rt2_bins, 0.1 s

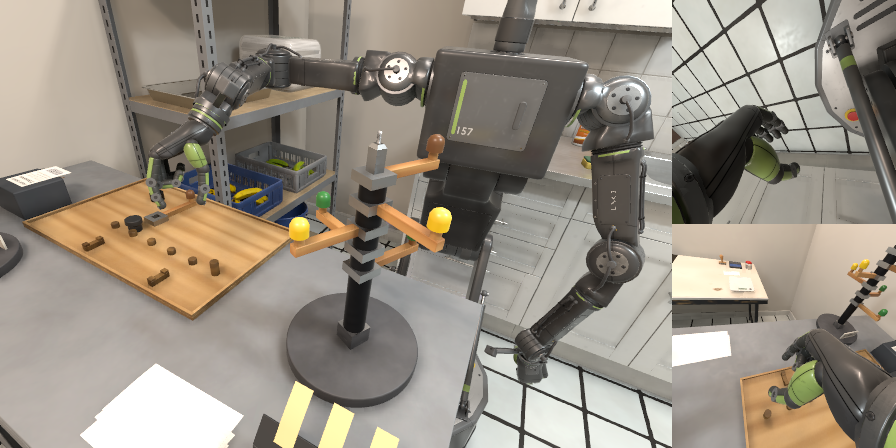R 495 -488 1040, 31 26 -91, 71 -70 4, 31, tips 15 15 124, 15 78 125, 6 44 74, -10 40 66, -22 39 60. L 43 283 462, -87 5 -50, -47 -40 79, 50, tips 15 -14 125, 21 -79 126, 4 -80 125, -12 -80 122, -28 -82 109. Base. Camera 910 -71 1327, -82 -26 -51, -34 94 7

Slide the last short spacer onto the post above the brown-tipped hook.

0 126 113 119 129 127 108 174 128 128 128 128 128 128 128 128 128 128 128 128 128 128 128 128 128 128 128 128 128 123 128 128 128 128 128 128 128 128 128 128 128 128 128 128 128 128 128 128
